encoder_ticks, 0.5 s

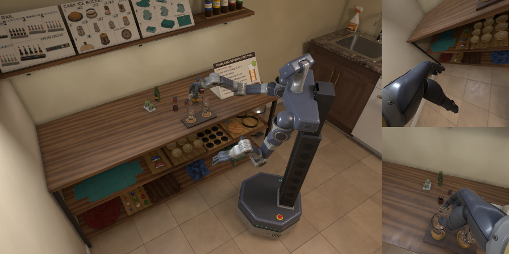R joints 9 77 -45 70 15 -95 89, 693 -102 241, 40 29 -87, 65 -76 4, 16, tips 16 26 124, 15 68 125, 7 45 63, -10 43 56, -22 42 51. L joints -5 20 45 128 13 -115 -35, 379 312 63, 0 -4 -100, -100 4 -1, 96, tips 15 12 123, 21 -106 124, 4 -106 125, -13 -107 122, -28 -104 102. Torso joints 552. Base. Camera 263 1383 1328, 21 -71 -67, -97 -26 -3
2149,2921,1534,2842,2220,969,3060,16,16,26,124,15,68,125,7,45,63,-10,43,56,-22,42,51,1990,2281,2563,3502,2201,739,1655,96,15,12,123,21,-106,124,4,-106,125,-13,-107,122,-28,-104,102,552,0,0,2048

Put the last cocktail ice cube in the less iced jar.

2146,2858,1513,2856,2182,1000,3093,1,16,36,121,16,58,123,7,45,63,-11,43,56,-21,42,51,1990,2281,2563,3502,2201,739,1655,96,15,12,123,21,-106,124,4,-106,125,-13,-107,122,-28,-104,102,552,0,0,2048
